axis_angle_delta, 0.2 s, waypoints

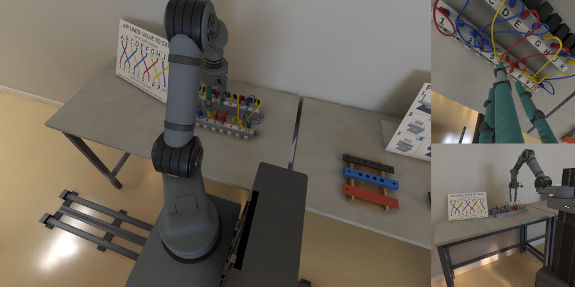R 182 -516 163, 2 -3 -100, -17 -98 3, 50. Base. Camera -37 100 797, 19 -54 -82, -95 -32 0

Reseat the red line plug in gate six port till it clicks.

position: -0.4 -2.2 -3.0; rotation: 0.19 0.10 0.98 7.5; gripper: 3.0
base: 0.1 0.0 0.0
